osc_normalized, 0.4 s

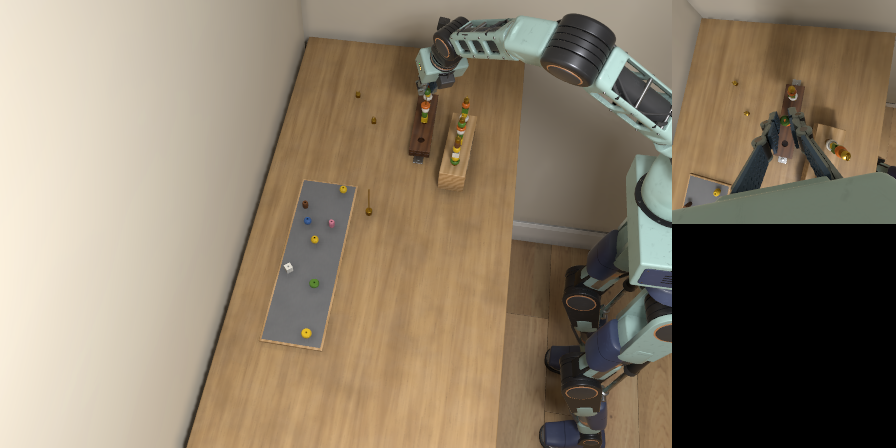R 546 -293 144, 18 -39 -90, -91 -41 -1, 17. Base. Camera 483 1000 1468, 13 -55 -83, -98 -18 -3

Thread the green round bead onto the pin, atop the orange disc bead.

[-0.001, 0.004, -0.038, 0.000, 0.000, 0.000, 0.78, 0.000, 0.000, 0.000]
